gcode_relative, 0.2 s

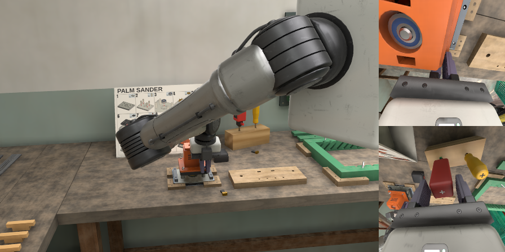R 617 -356 217, 1 -1 -100, -31 -95 1, 56. L 470 2 70, 13 -9 -99, -60 -80 0, 8. Base. Camera -254 717 564, 70 -63 -32, -67 -74 -2

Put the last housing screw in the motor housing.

T1 G91 G1 X-0.2 Y-0.7 Z-22.0 A0.2 B-0.1 C-0.2 S55.6
T2 G91 G1 X0.0 Y0.0 Z0.0 A0.0 B0.0 C0.0 S0.0
